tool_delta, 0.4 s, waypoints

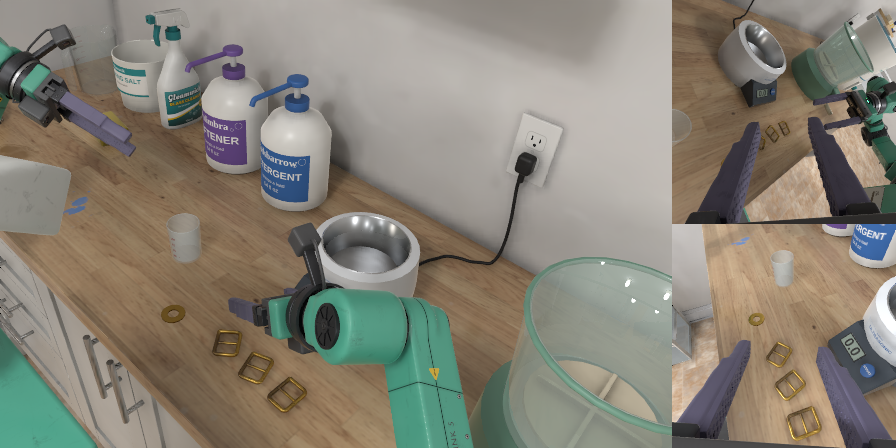R -54 523 500, -44 59 68, 89 15 44, 63. L -271 427 703, 87 42 -26, 18 -76 -62, 45. Camera 692, 4 62 78, 100 -7 0

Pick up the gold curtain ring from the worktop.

R496464615501491485496 L484465504479494465491
